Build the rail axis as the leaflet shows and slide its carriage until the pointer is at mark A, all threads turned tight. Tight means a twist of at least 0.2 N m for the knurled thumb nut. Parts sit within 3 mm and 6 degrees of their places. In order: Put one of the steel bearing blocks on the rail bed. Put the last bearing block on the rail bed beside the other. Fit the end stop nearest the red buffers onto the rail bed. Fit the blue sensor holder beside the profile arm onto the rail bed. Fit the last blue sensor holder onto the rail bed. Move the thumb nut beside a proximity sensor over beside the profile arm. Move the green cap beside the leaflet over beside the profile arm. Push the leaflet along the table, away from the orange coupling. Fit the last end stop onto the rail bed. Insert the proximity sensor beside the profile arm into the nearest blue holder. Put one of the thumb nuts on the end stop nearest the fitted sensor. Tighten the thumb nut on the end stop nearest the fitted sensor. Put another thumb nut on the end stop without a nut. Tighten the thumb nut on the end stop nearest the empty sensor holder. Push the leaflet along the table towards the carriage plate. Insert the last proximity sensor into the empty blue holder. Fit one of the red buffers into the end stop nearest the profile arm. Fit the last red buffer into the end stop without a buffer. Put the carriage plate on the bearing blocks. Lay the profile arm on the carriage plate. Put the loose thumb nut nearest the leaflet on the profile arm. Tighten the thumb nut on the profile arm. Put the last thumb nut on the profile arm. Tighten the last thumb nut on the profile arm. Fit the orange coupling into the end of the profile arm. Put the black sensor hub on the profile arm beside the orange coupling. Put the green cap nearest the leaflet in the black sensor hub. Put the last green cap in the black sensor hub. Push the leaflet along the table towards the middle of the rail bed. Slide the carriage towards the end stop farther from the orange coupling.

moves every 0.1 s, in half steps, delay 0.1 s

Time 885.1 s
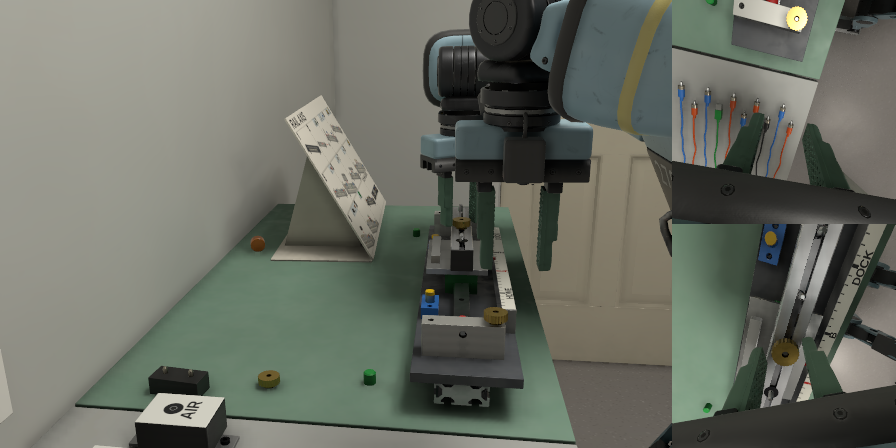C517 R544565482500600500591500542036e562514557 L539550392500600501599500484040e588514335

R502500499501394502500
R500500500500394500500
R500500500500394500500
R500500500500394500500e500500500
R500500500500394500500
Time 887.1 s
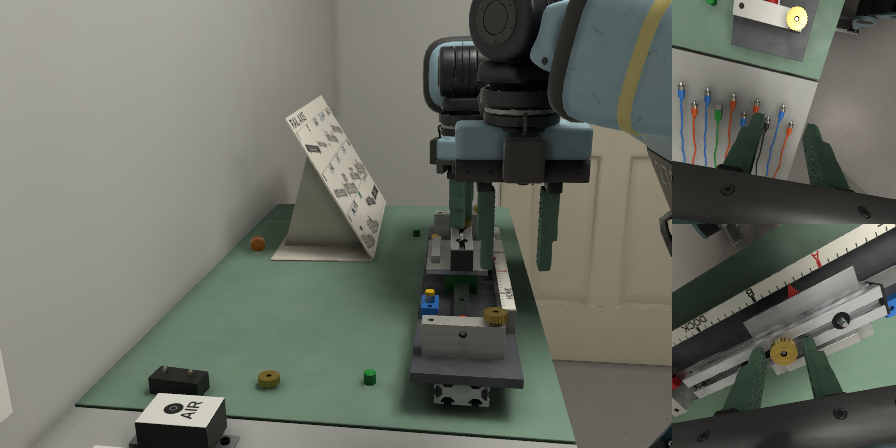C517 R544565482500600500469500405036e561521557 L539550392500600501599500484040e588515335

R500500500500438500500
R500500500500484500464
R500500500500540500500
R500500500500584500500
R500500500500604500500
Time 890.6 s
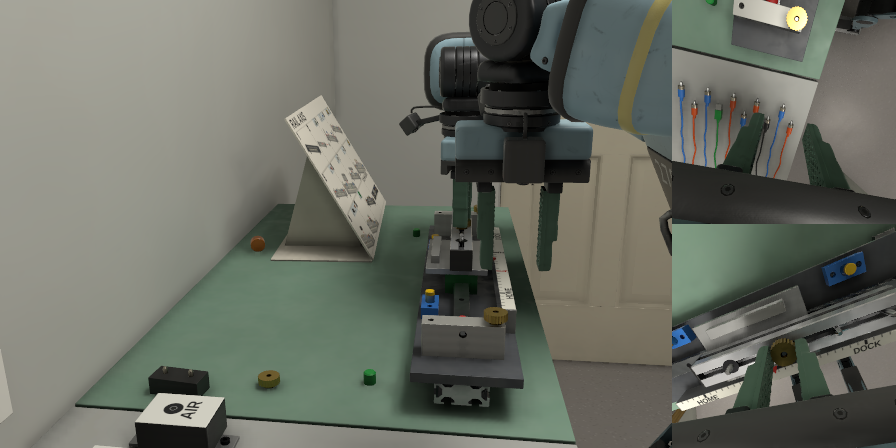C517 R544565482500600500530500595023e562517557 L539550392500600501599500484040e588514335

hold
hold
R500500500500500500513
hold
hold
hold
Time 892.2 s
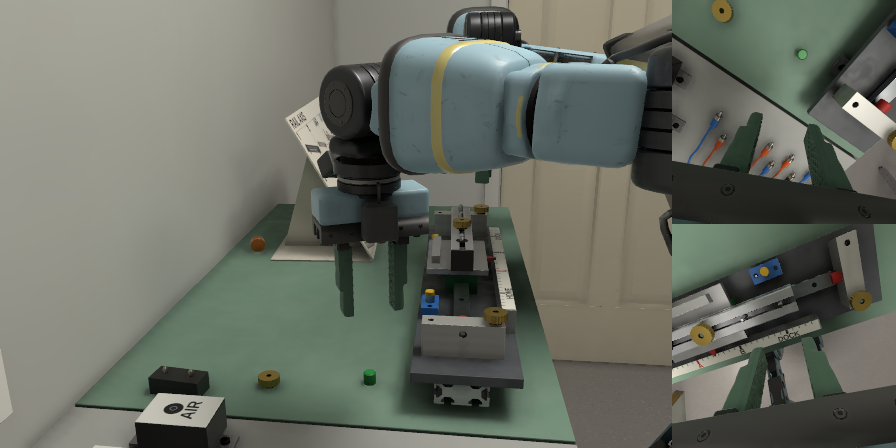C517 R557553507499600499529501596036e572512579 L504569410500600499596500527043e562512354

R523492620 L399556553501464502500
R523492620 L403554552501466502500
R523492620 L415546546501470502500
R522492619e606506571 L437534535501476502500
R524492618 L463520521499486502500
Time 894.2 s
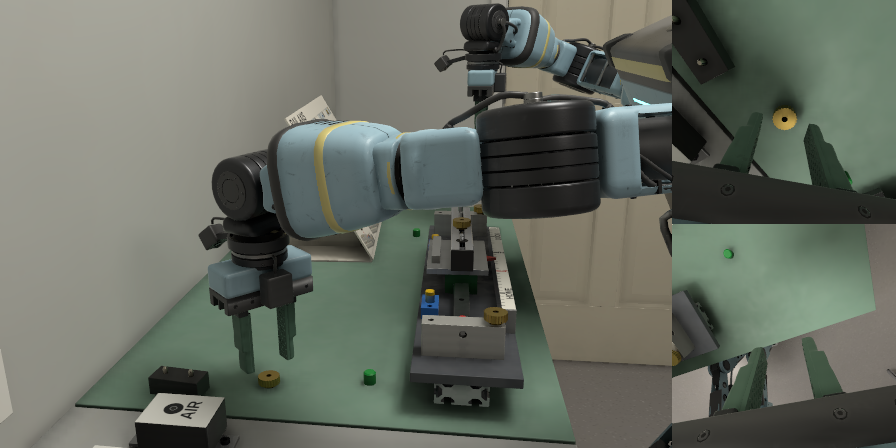C517 R570549579500600500529500596036e632520618 L476592424499600500581501558043e542523386

L500528500
L498514501
L500506500
hold
L500500500500500500460
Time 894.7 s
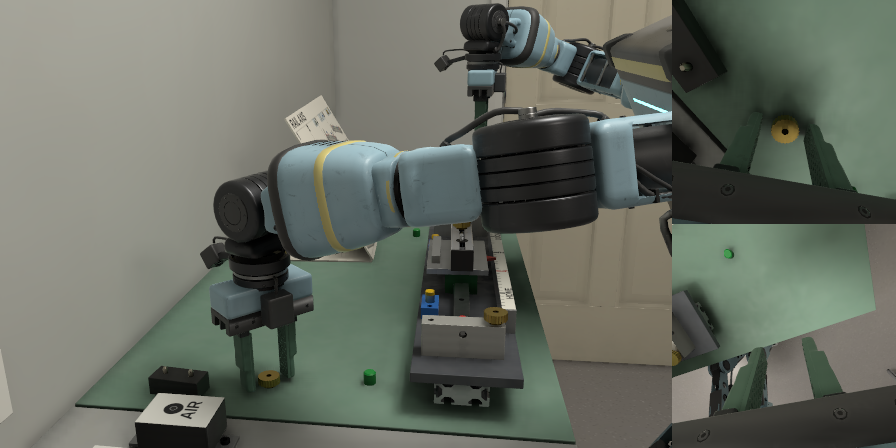C517 R570549579500600500529500596036e632520618 L476597424499600500581501558043e542526386

L500500500500500500460
L500500500500500500464
hold
hold
hold
L516480497
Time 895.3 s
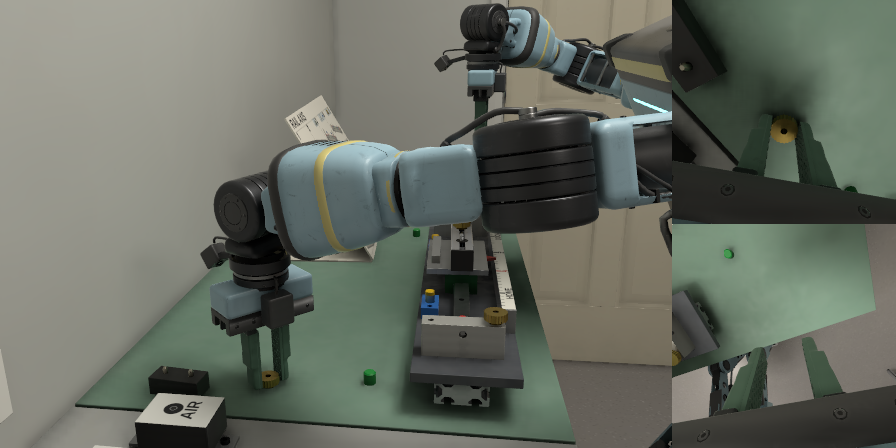C517 R570549579500600500529500596036e632520618 L476597424499600500581501558025e542526386

L534458494
L556432492500496500500
L576418496499490498500
L586414510499476498500
L593422527499458498500e524454462
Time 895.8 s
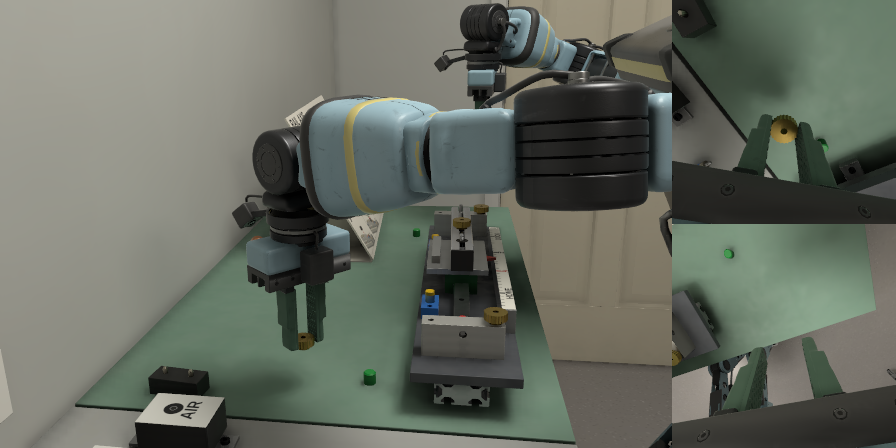C517 R570548579500600500529500596036e632520618 L490582423498600500578502563025e547519374

L590438544498440499500e514460483
L584456559499428496500e503468503
L579468569499422496500e495474518
L573472572499418498500e491468528
L571476573500418500500
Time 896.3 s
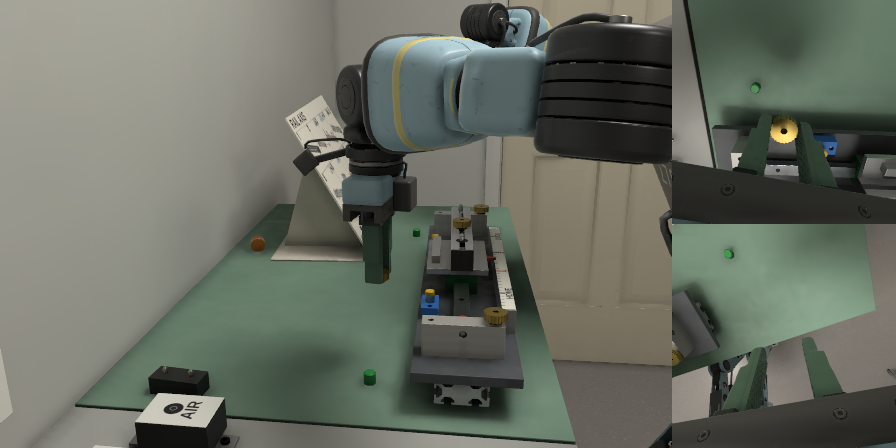C517 R570548579499600500529500596036e632519618 L512568438500600499528501596025e550509371

L573478572500416500500e492462538
Re500496500 L573474572500416500500e492456544
L576474574499414498500e497438555
L574474574502414499500e502432562
L565480564500424500500
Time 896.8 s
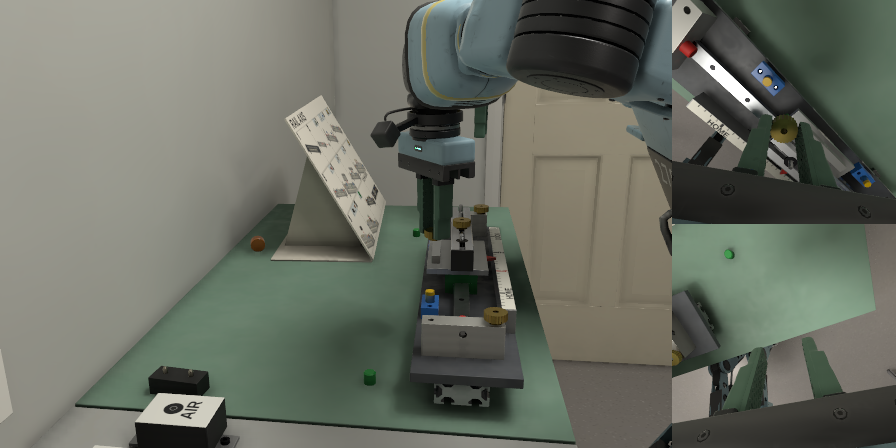C517 R570548579500600500529500596036e632519618 L532562458500600500451500587025e548497382

L548482550500442500500
L529490529500464500500
L512496511502484499500
hold
hold
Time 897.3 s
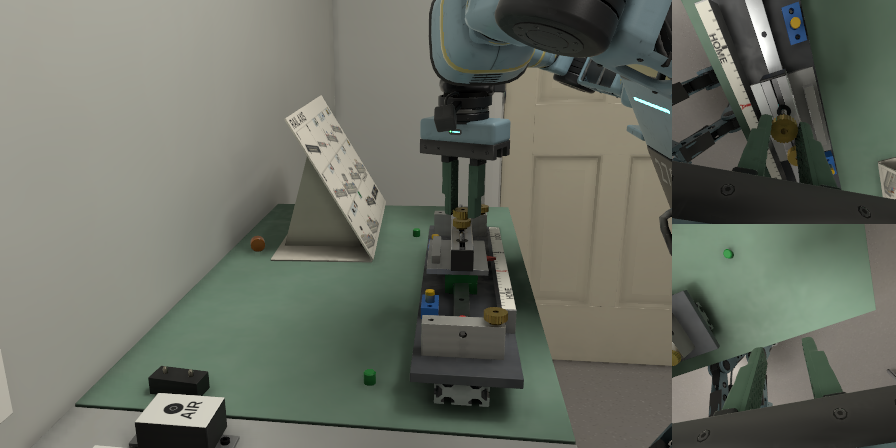C517 R570549579500600500529500596036e633519618 L541559467500600501423499563025e548488392

hold
L500502500
L500506500
L500508500
L500508500
L500508500
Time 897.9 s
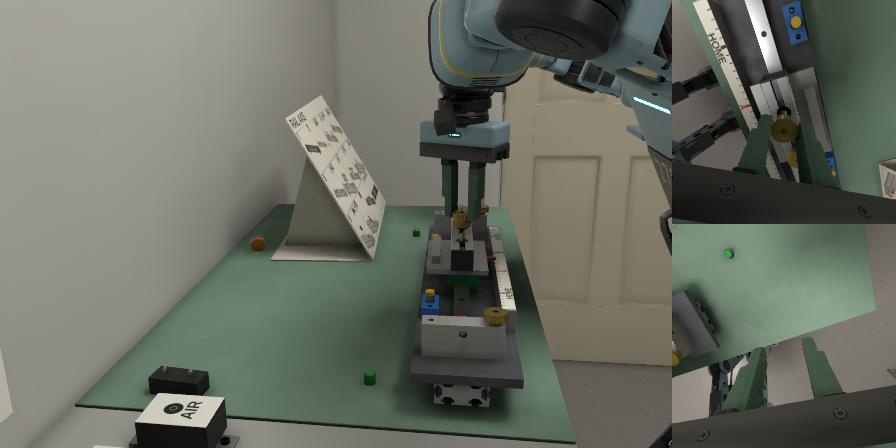C517 R570549579500600500529500596036e633519618 L541560467500600501423499564025e548489392

L500510500
L500510500499500502500
L500510500
L500510500500500500500
L500510500
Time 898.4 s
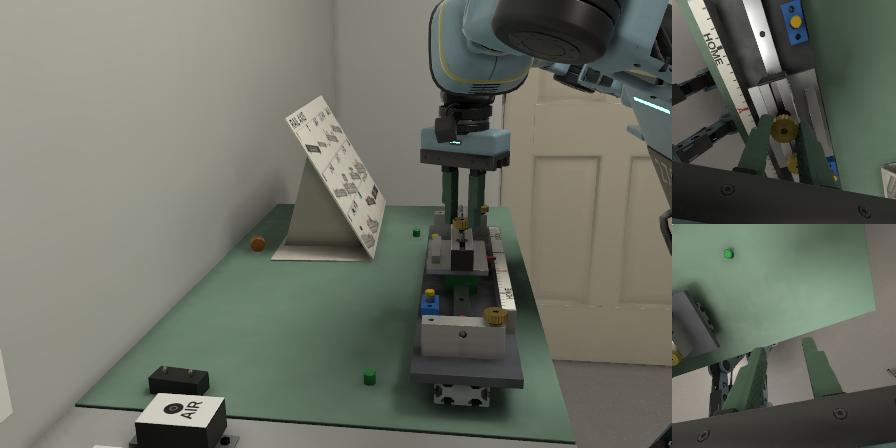C517 R570549579500600500529500596036e633519618 L541562467499600500423499564025e547490392

L498510501
L498510501
L500512500
L500512500
hold
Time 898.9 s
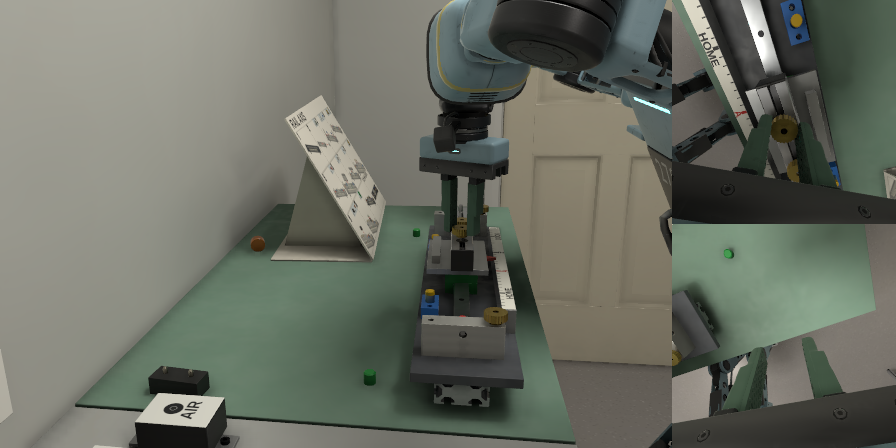C517 R570549579500600500529500596036e633519618 L541565467500600500423499564025e547492393

hold
L500500500
hold
hold
hold
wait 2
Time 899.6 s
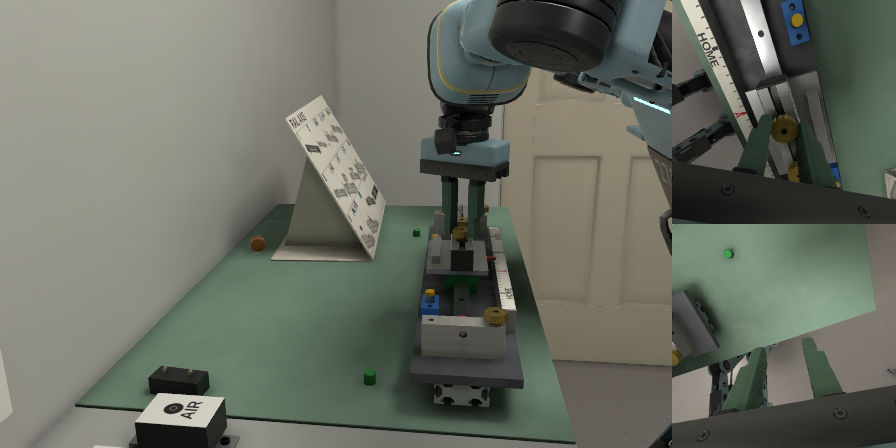C517 R570549579500600500529500596036e633519618 L541566467499600501423499564025e547492393

hold
L499502502500508500500
L499502502500546500500
L499502502500586500500
L498502501500606500500
L498502501500612500500e494518495
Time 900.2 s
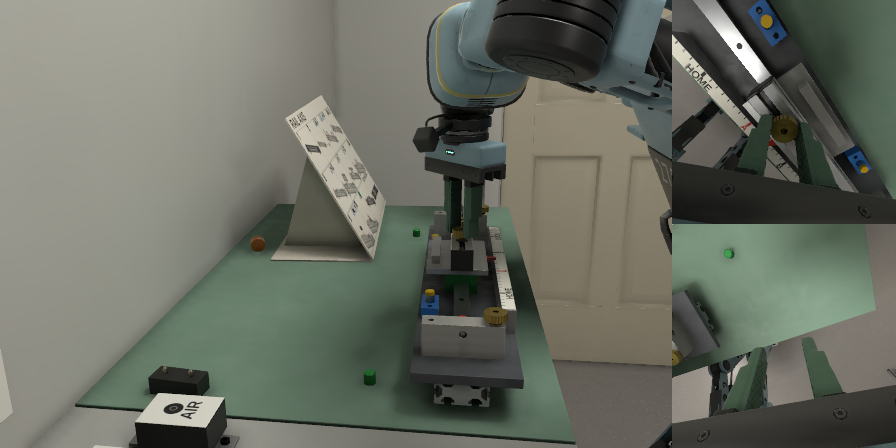C517 R570548579500600500529500596036e633519618 L541566467499600500456499590025e546494392

L498502501500612500500
L499502502500612500500
L499502502500612500500e495516497
L498502501500612500500
L498502501500610500500
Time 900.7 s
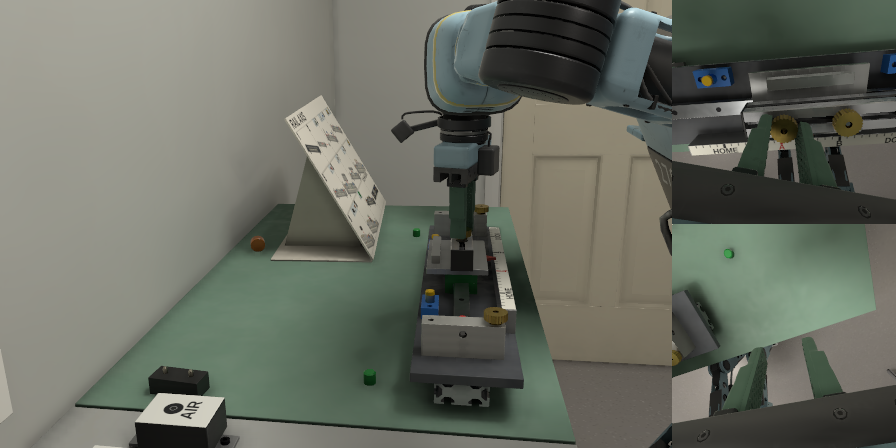C517 R570549579500600500529500596036e633519618 L541566467500600501555500584025e544499391

L498500501500610500500e495518497
L498500501500612500500
L499500502500612500500e497510497
L498500501500610500500
L498500501500610500500
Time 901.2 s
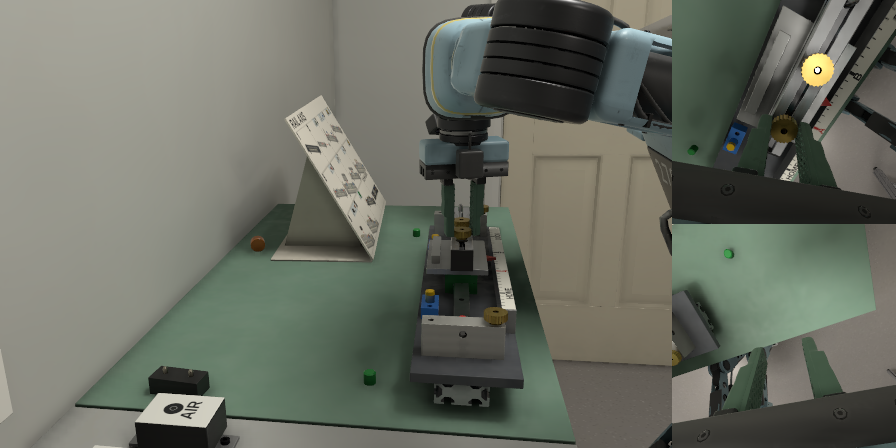C517 R570548579500600500529500596036e633519618 L541566467500600500600500496025e543503391

L498500501502610499500e498514499
L498500501502610499500
L498500501501612502500
L498500501501610502500e498510501
L498500501500610500500
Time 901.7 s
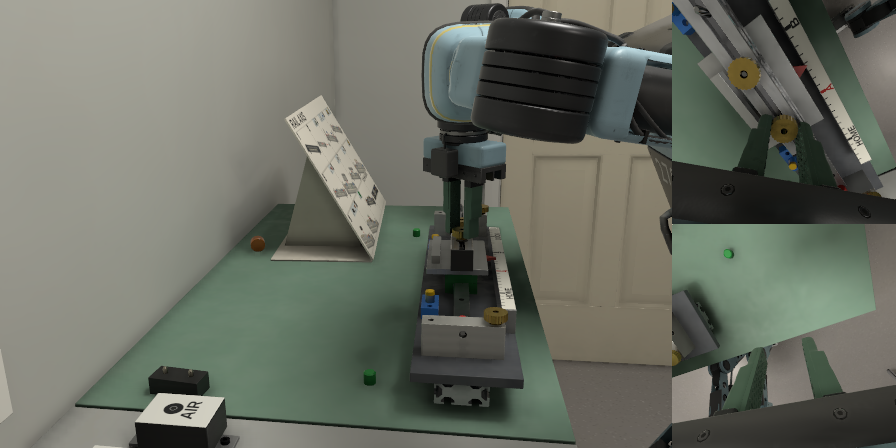C517 R570549579500600500529500596036e633519618 L541566467500600500548500412025e542507390

L498500501500610500500
L498500501502610499500e499506498
L498500501502610499500
L500500500501610502500
L500500500501612502500
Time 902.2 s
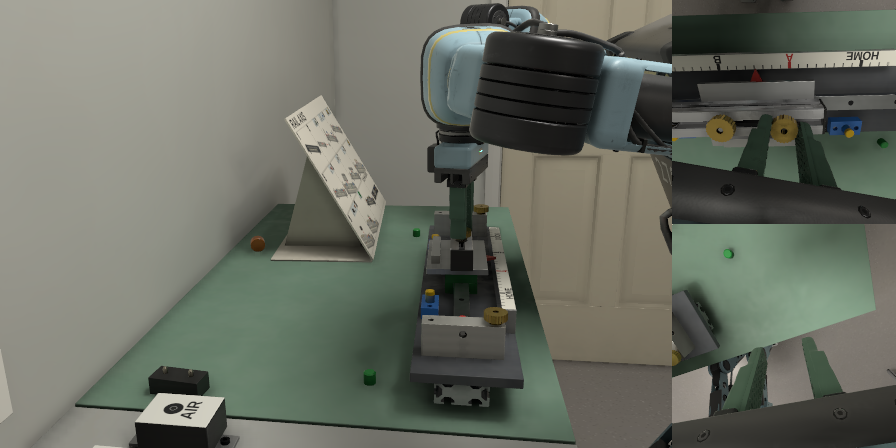C517 R570548579500600500529500596036e633519618 L541566467500600500450501413025e542510390

L498500501500612500500e498508501
L498500501500602500500
L498500501501564502500
L498500501501524502500
hold
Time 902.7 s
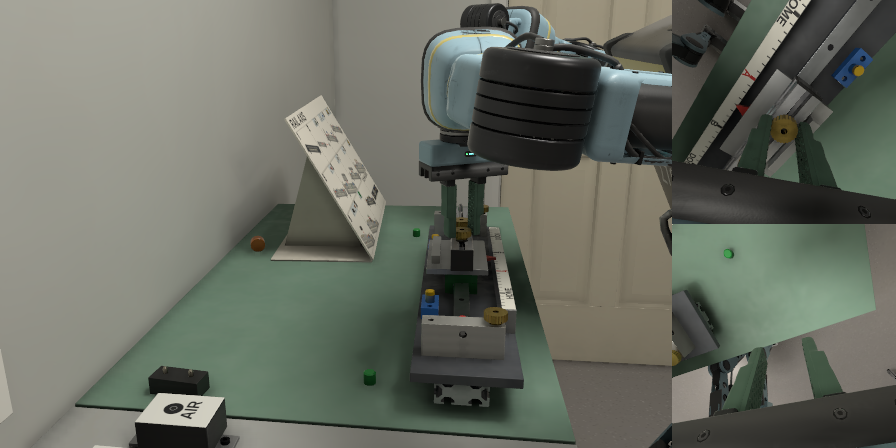C517 R570548579499600500529500596036e633519618 L541566467500600501403500476025e542513390

hold
L498500501500454500511
L498500501500408500500
L500500500500390500500e502484501
L502500499500390500500
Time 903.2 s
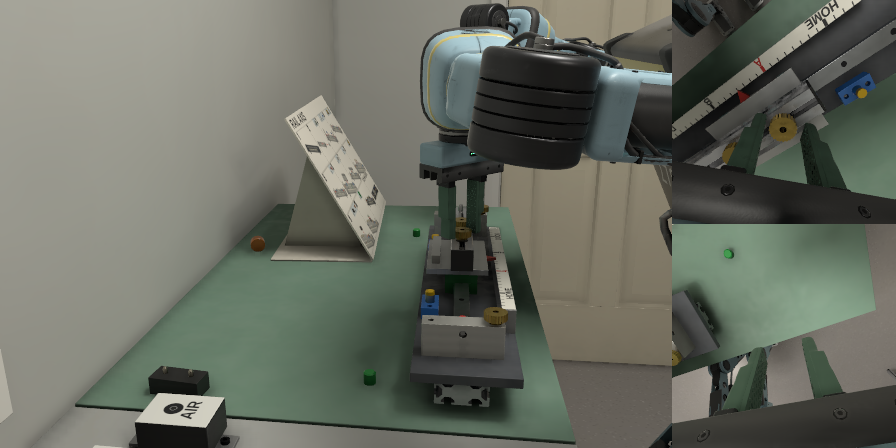C517 R570549579500600500529500596036e633519618 L540566467500600501421500438036e542512390

L500500500498392501500
L500500500500392500500
L500500500500392500500e502486501
L500500500500390500500
L500500500500390500500
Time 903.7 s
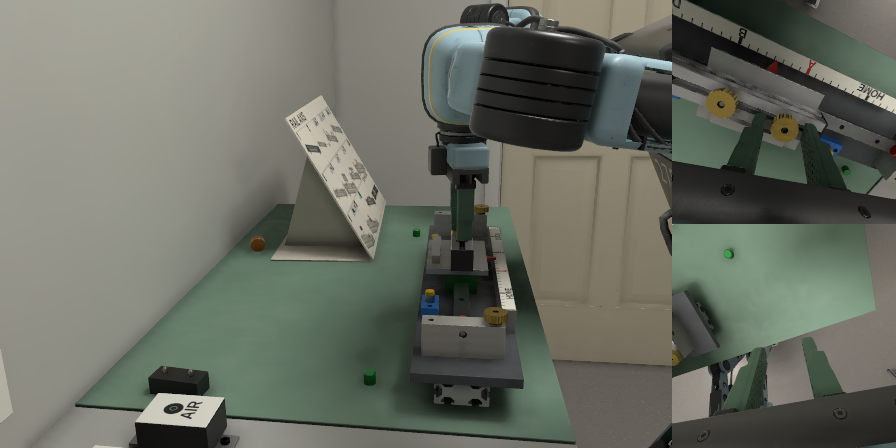C517 R570548579500600500529500596036e633519618 L541566467500600500511500401036e542509390

L500500500500392500500
L500500500500392500500e503484503
L500500500500390500500
L500500500500390500500
L502500499500392500500
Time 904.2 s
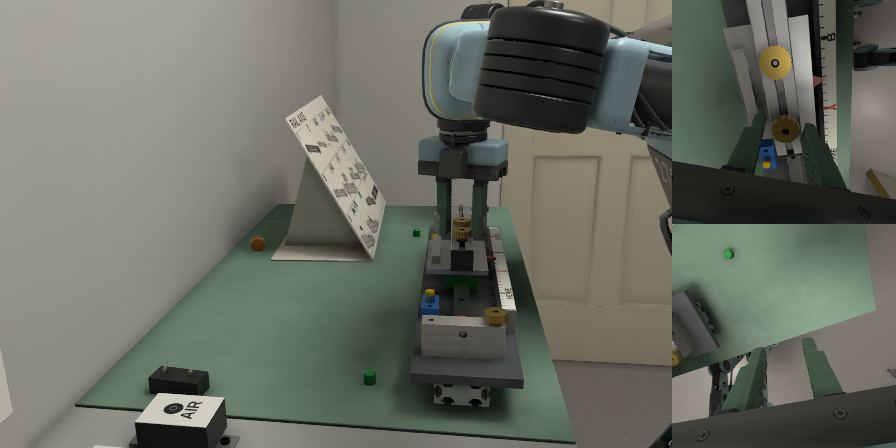C517 R570549579500600500529500596036e633519618 L541566467500600500591500458036e543505391

L500500500500392500500e504482499
L500500500500392500500
L500500500500390500500
L500500500500390500500
L500500500500392500500e505482503
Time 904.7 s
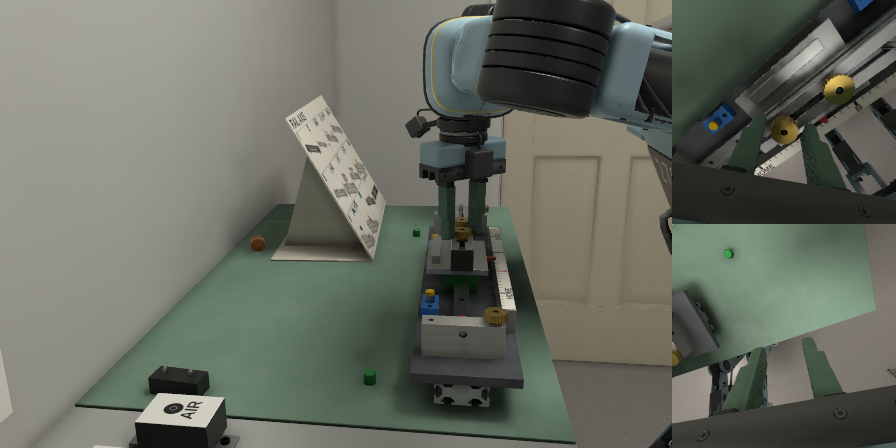C517 R570549579500600500529500596036e633519618 L541566467500600501584500555036e544502391

L500500500500392500500
L500500500498390501500
L501498502498390501500
L500500500500392500500e506478507
L500500500500392500500
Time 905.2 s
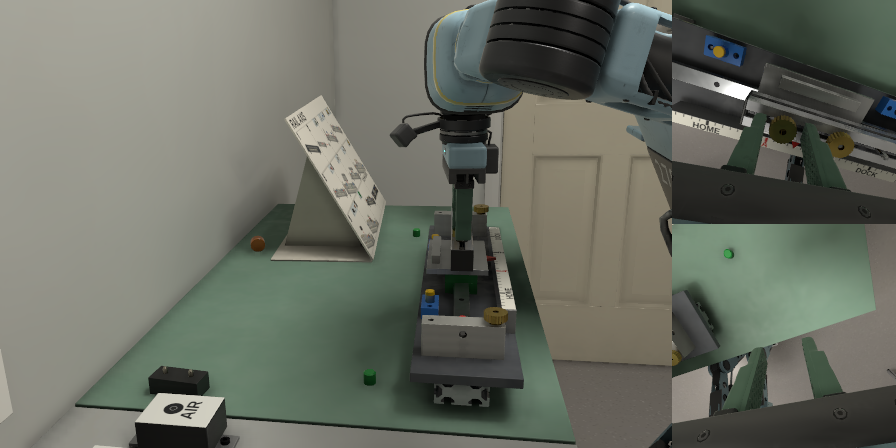C517 R570548579500600500529500596036e633519618 L541566468500600500497500600036e545498392

L500500500500392500500
L502502499500390500500
L500500500500390500500e509476508
L500498500500398500500
L501498502500436500500
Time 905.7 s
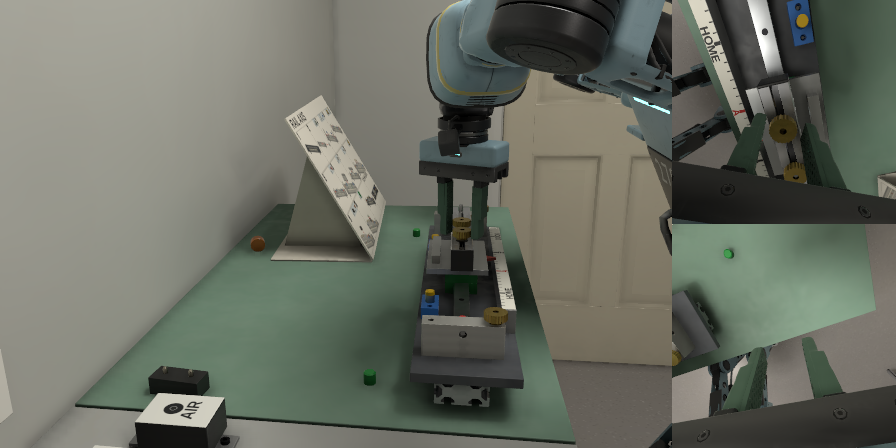C517 R570549579500600500529500596036e633519618 L540566467499600501414499550036e546492393

L501498502500486500464
L500500500500542500500
L500500500500586500500
L498500501500608500500e493520496
L498500501500612500500
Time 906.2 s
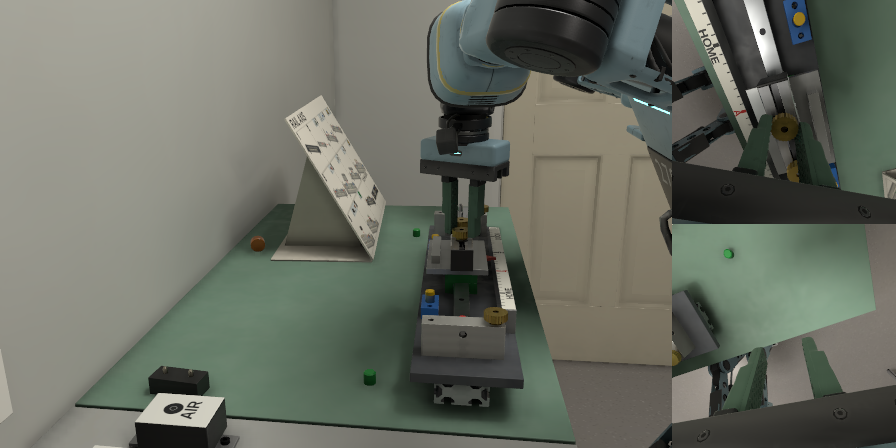C517 R570548579500600500529500596036e633519618 L541566468500600501428499570025e546492393

L498500501500610500500
L498500501500610500500e494518495
L498500501501610502500
L498500501501610502500
L499500502500610500500e496514499
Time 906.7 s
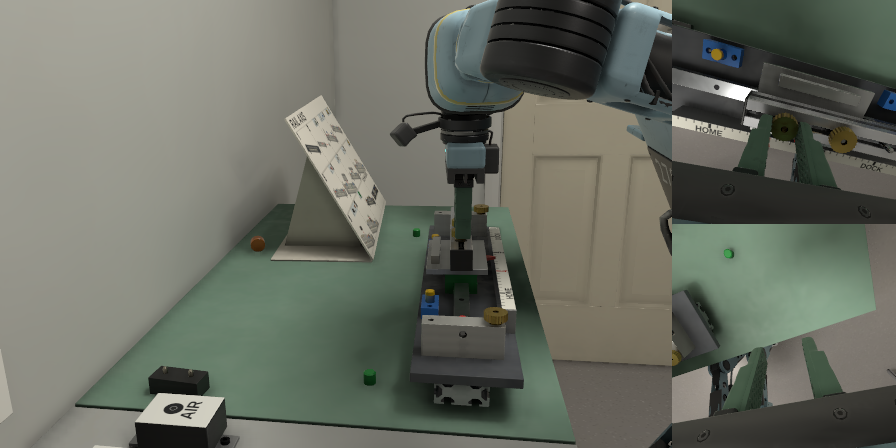C517 R570549579500600500529500596036e633519618 L541566467499600501523499597025e545498391

L499500502500610500500
L499500502501610502500
L497500503501610502500e496514499
L497498505500610500500
L497498505500610500500
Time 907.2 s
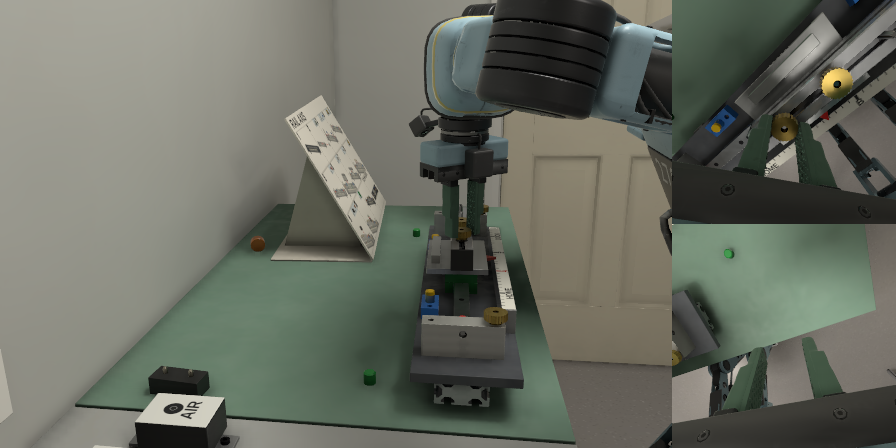C517 R570548579499600500529500596036e633519618 L541566467500600500595500531025e544502391

L499498504502612501500e498510501
L499498504502612501500
L499498504502610499500
L499498502502610499500
L501498502500610500500e498512499
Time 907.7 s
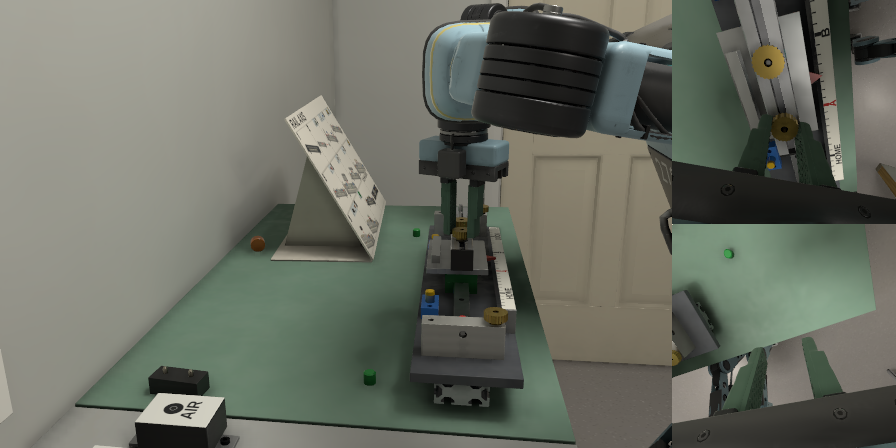C517 R570548579500600500529500596036e633519618 L541566467500600500575501434025e543506390

L501498502500610500500
L501498502500610500500e499506502
L501498502500610500500
L500498500500610500500
L500498500500610500500e499508502
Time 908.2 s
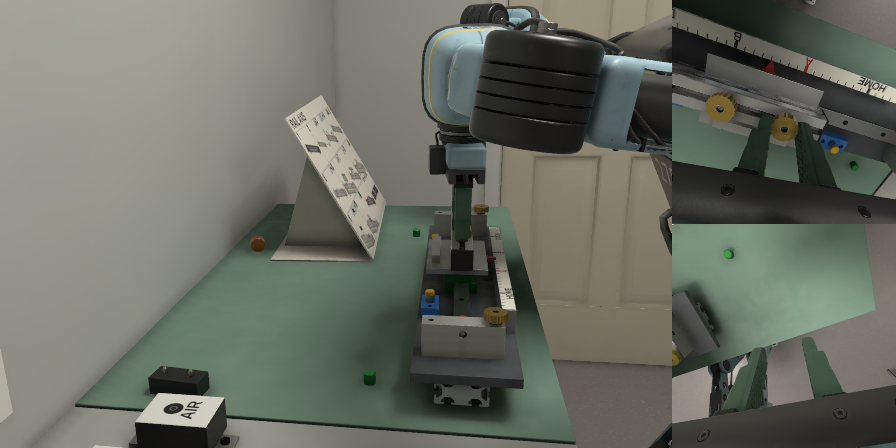C517 R570548579500600500529500596036e633519618 L540566468499600501483501402025e542509390

L502498499500610500500
L499498498500610500500
L499498498500610500500e499508502
L499498498500602500500
L499498498499564502500
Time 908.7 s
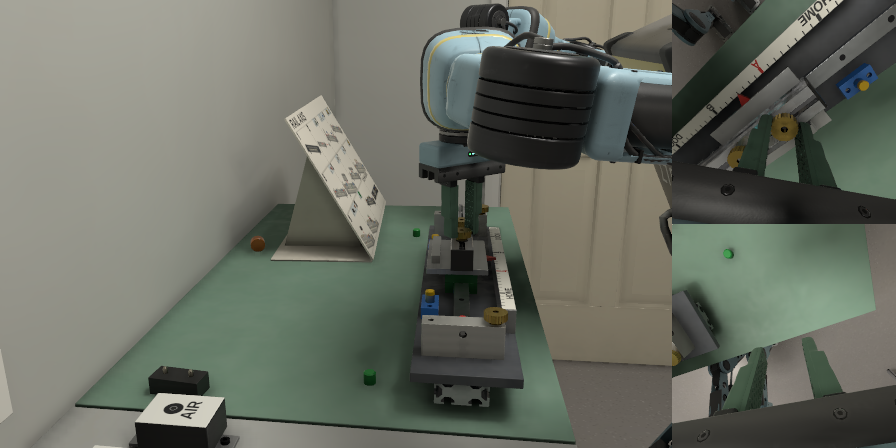C517 R570549579500600500529500596036e633519618 L541566468500600501407500463025e542512390

L499496498499524502500
hold
L497496497500500500500
hold
hold
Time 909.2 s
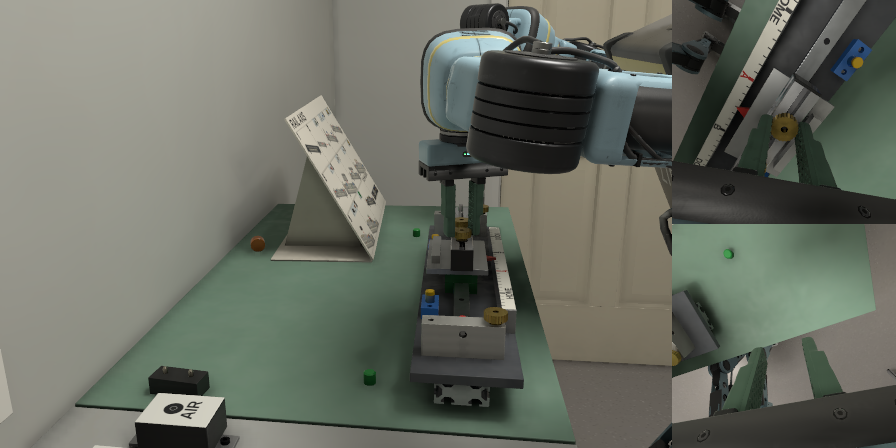C517 R570549579500600500529500596036e633519618 L541566468500600501402500483025e541513390

L499498498499452502511
L499498498499406502500e502486499
L499498498500390500500
L500500500500390500500
L500502500500390500500e502486499
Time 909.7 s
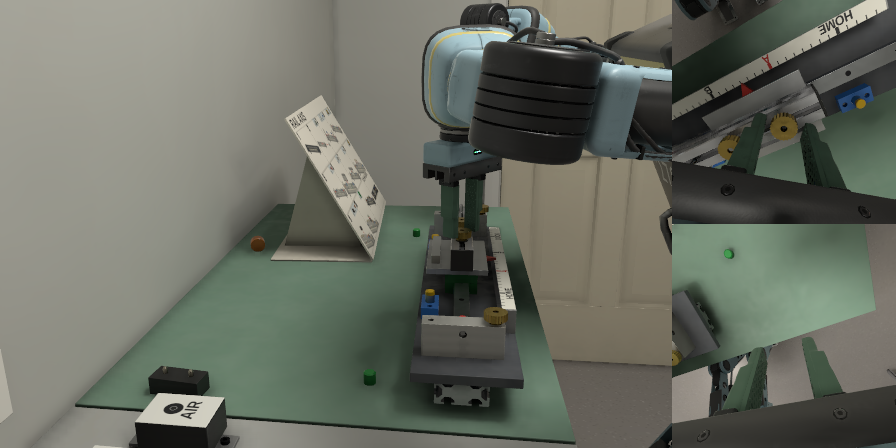C517 R570548579500600500529500596036e633519618 L541566467499600501432500427036e542511390

L500500500500390500500
L500498500500390500500
L500500500502390499500
L500500500502390499500e503486497
L500500500500388500500
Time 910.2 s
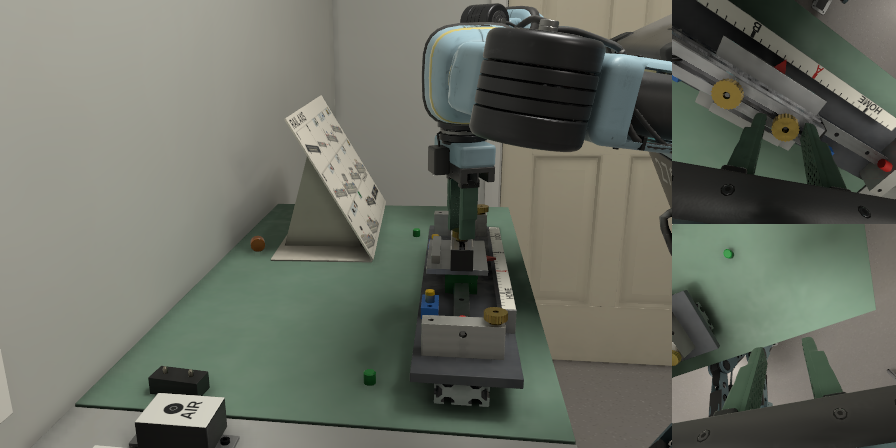C517 R570549579500600500529500596036e633519618 L541566468499600501527501404036e542509390

L501498502500390500500
L500500500500390500500
L500500500500390500500e502486501
L500500500500390500500
L500500500500390500500e504480499
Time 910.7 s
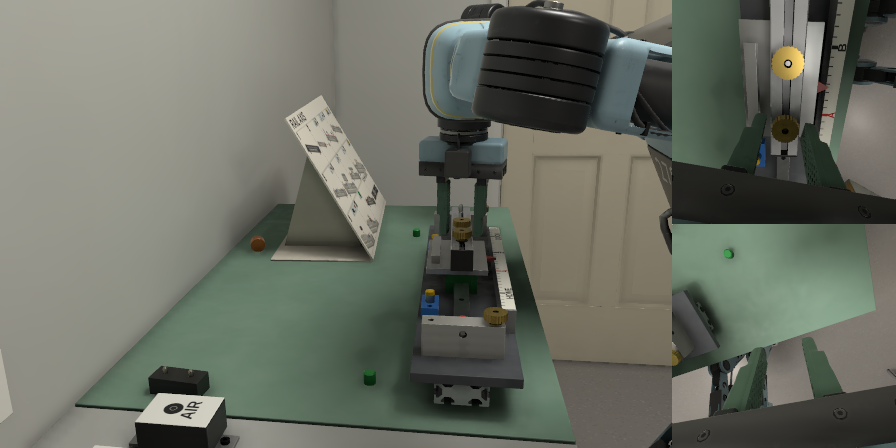C517 R570549579500600500529500596036e633519618 L541566468499600500597501474036e543505391

L500500500500390500500
L500500500500390500500
L500500500500390500500
L500500500500390500500e504482501
L500500500500390500500
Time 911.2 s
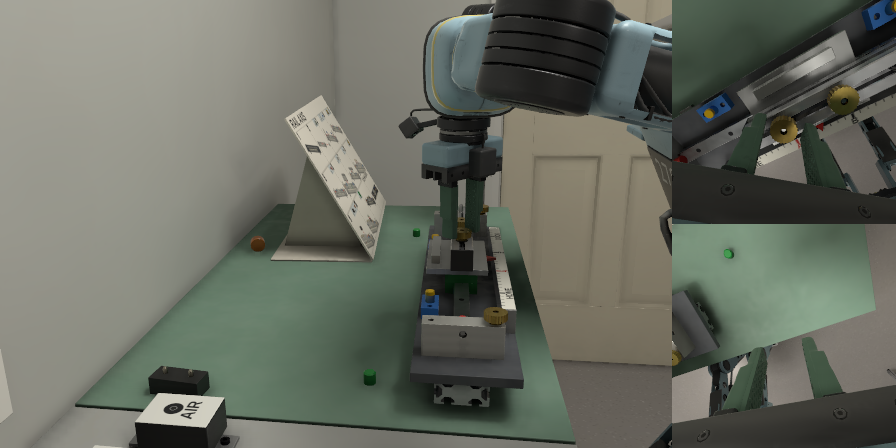C517 R570549579500600500529500596036e633519618 L541566467500600500572500569036e544502391

L500500500500390500500
L502502499500390500500e505484503
L501498502500390500500
L502500499500390500500
L500498500500390500500e507476504
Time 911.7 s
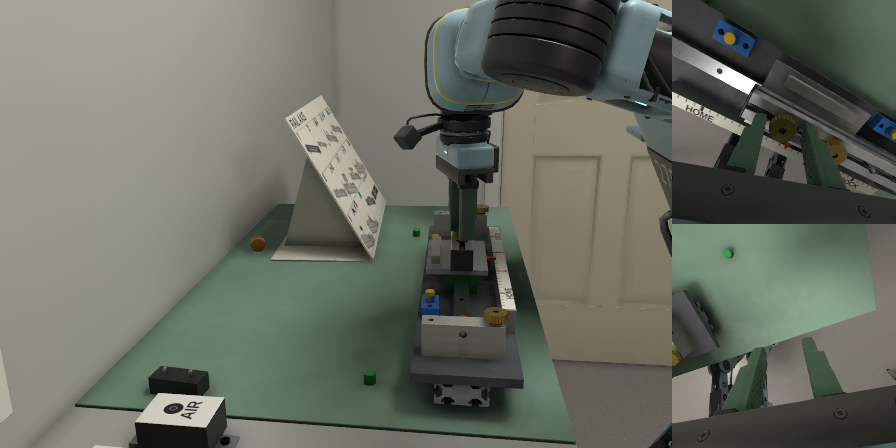C517 R570549579500600500529500596036e632519618 L541566468500600501478499597036e545497392

L500500500500390500500
L500500500500390500500
L500500500500398500500
L500500500500436500500
L500500500500484500464
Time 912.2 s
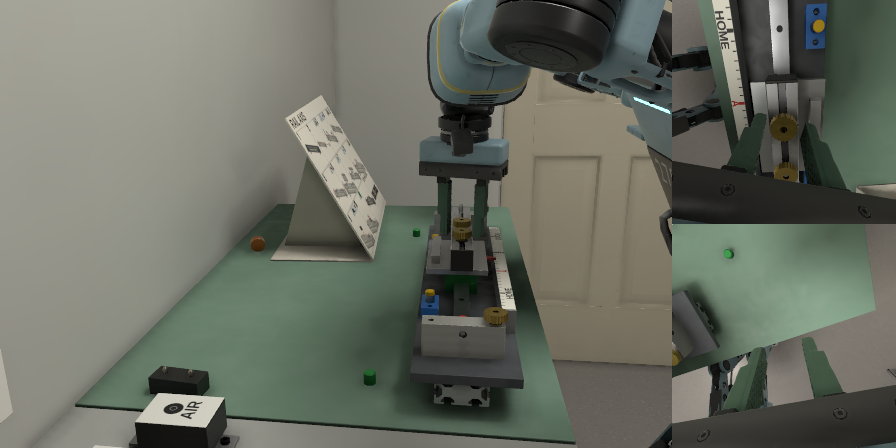C517 R570549579500600500529500596036e633519618 L541566468499600501407499537036e547492393

L499500498500542500500e498506501
L499500498500586500500
L499500498500606500500
L498500501500610500500e494516495
L498500501498610501500
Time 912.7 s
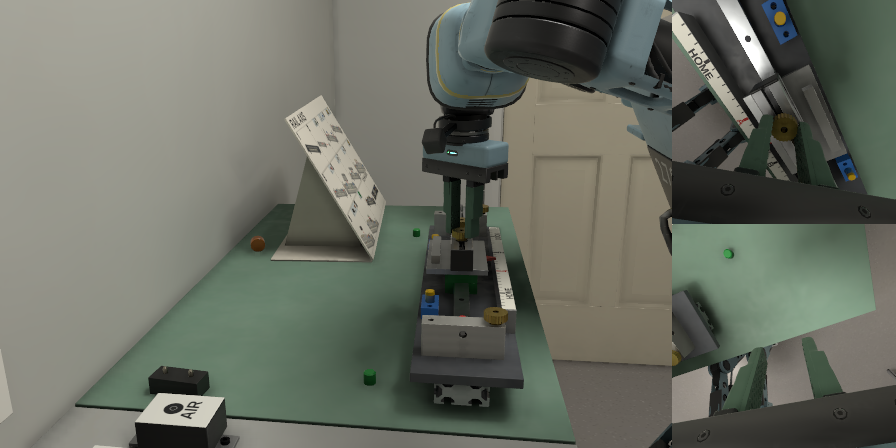C517 R570549579500600500529500596036e633519618 L541566467499600501444499583023e546494392

L498500501500612500500
L498500501500612500500
L498500501501610502500e496514495
L498500501501610502500
L498500501501610502500
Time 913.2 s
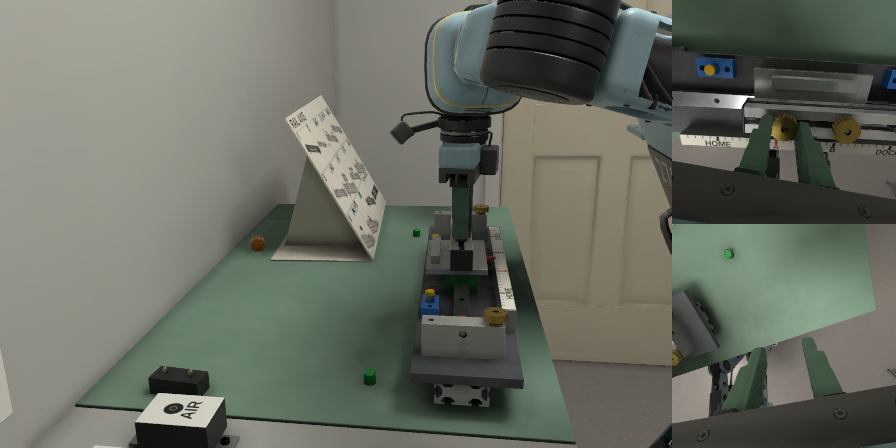C517 R570548579500600500529500596036e633519618 L541566467499600501542500591023e544499391

L498498501500610500500e498512499
L499498502498610501500
L499498502499610502500
L499498502501610502500
L498498501502610499500e499510496
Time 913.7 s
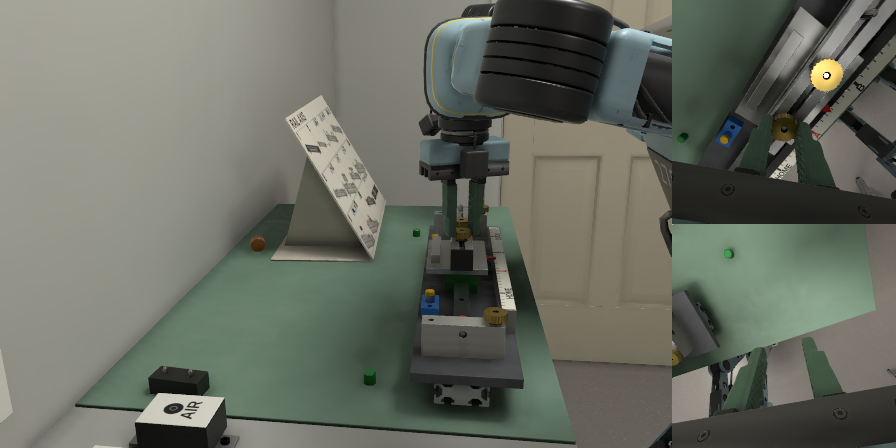C517 R570548579499600500529500596036e632519618 L541566467499600500599501511023e543503391

L499498502500610500500
L499498502500610500500
L501498502500610500500e498512499
L501498502500610500500
L501498502500610500500
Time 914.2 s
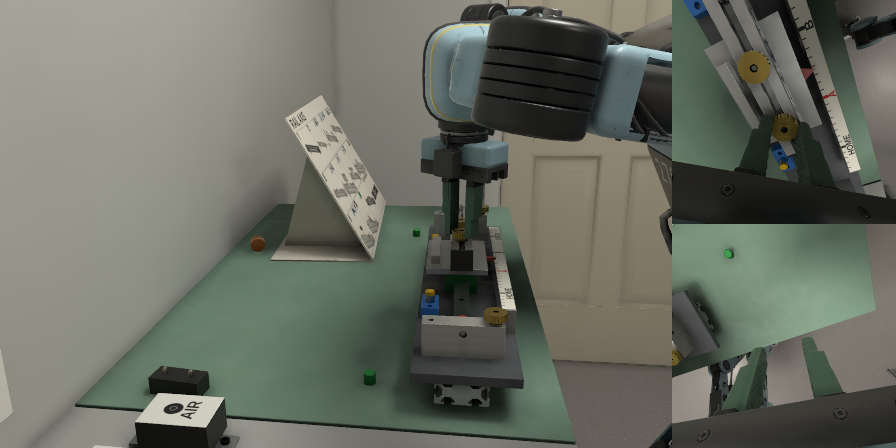C517 R570548579500600500529500596036e633519618 L541566467499600501561501421023e543507390

L500498500500610500500e499508502
L500498500500610500500
L500498500498610501500
L500498500498610501500e498508501
L500498500498610501500
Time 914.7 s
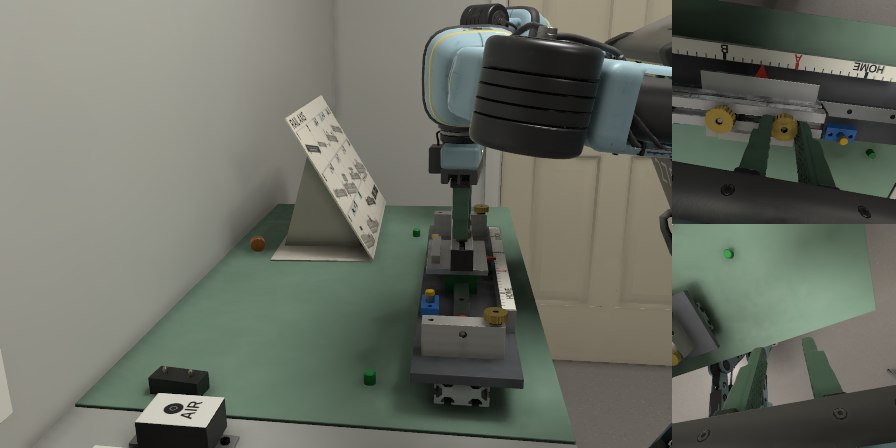C517 R570549579500600500529500596036e633519618 L541566467499600501464501407023e542510390

L500498500498612501500
L499498498498612501500e499506502
L499498498498602501500
L499498498501564502500
hold
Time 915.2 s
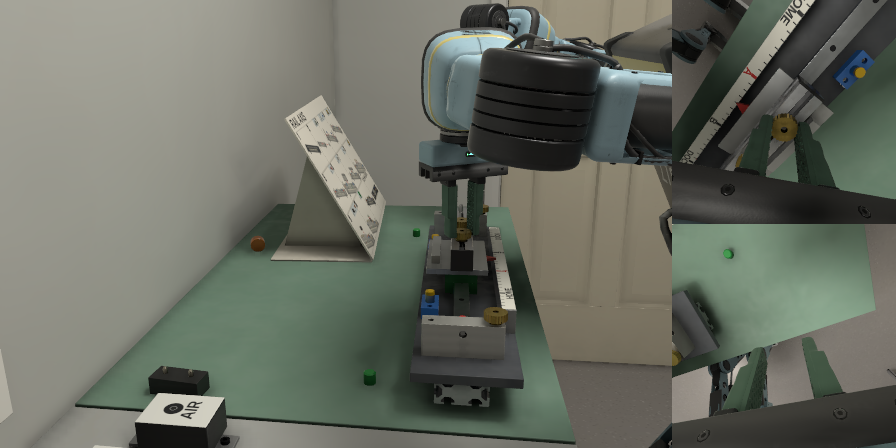C517 R570549579500600500529500596036e633519618 L541566468500600501403500477023e542513390

hold
L498498499498500501500
hold
hold
L499498498501452502513
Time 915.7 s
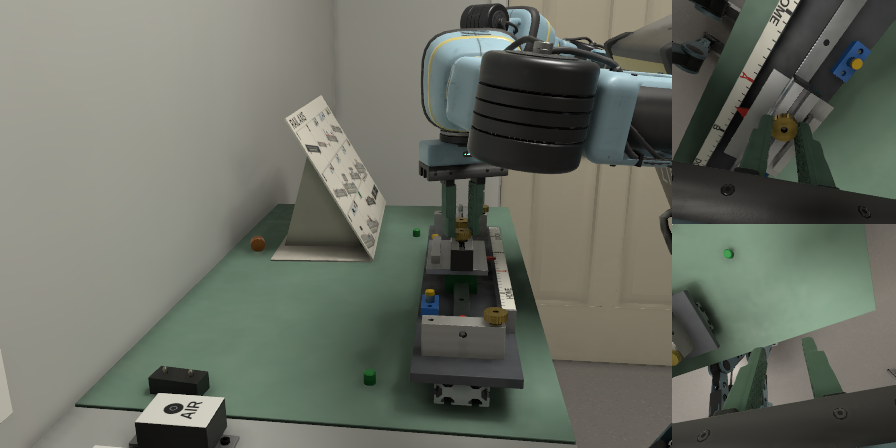C517 R570549579500600500529500596036e633519618 L541566468500600501402500482023e542513390

L499498498501408502500e502484501
L499498498500390500500
L500500500500390500500
L500500500500390500500
L501500502500390500500e502484499
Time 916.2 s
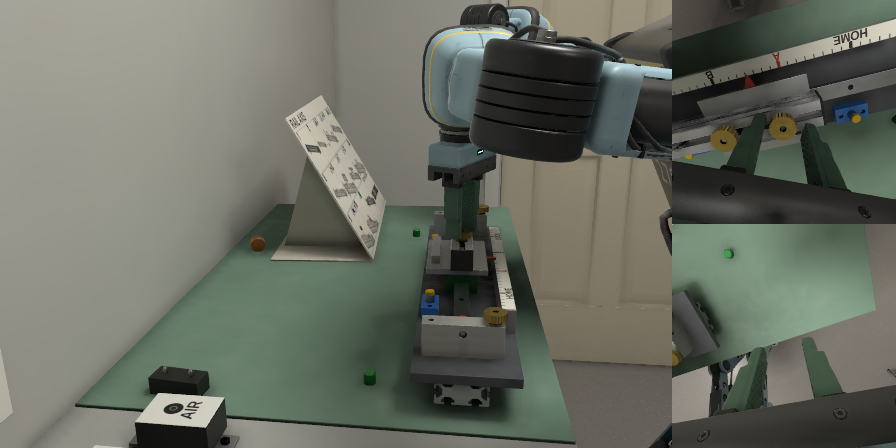C517 R570549579500600500529500596036e633519618 L541566467499600501448500415036e542511390

L500500500500390500500
L500500500500390500500
L500500500502390499500
L500500500502390499500e502488501
L500500500500390500500
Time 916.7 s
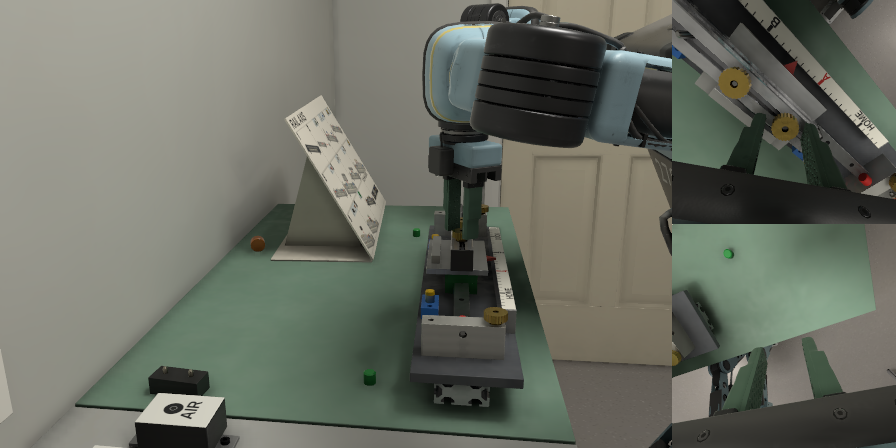C517 R570549579500600500529500596036e633519618 L541566467499600501546501411036e542508390

L500500500500390500500
L500500500502390499500e504482501
L502500499502390499500
L500498500500390500500
L500502500500390500500
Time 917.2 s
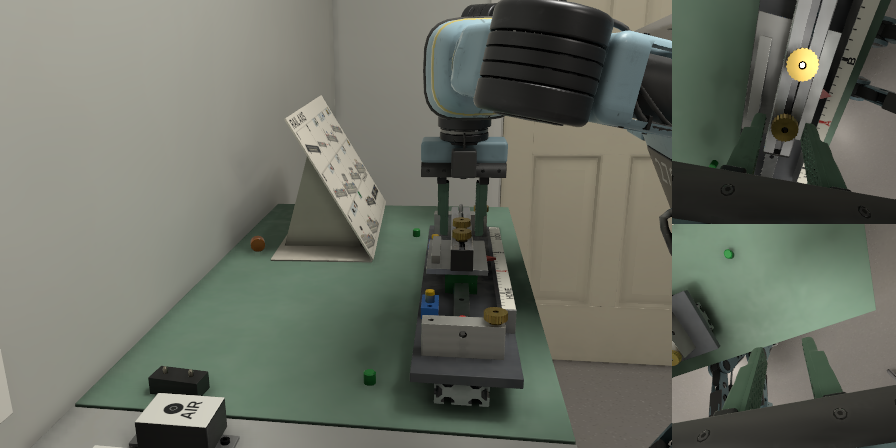C517 R570548579500600500529500596036e633519618 L541566467499600501600501494036e543504390

L500500500500390500500
L500500500500390500500e505480503
L500500500500390500500
L500500500500390500500
L500500500500390500500
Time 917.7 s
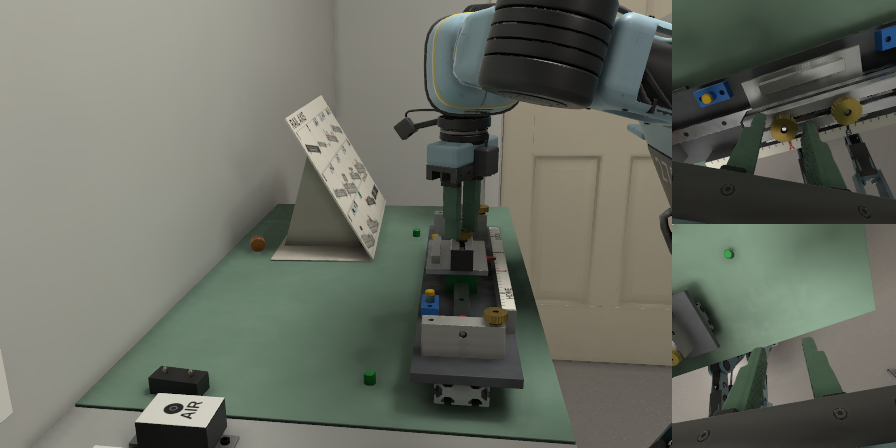C517 R570548579500600500529500596036e633519618 L541566467499600501557500582036e544500391

L500498500500390500500
L502500499500390500500e507478502
L502502501500390500500
L501500502500390500500
L500498500500390500500
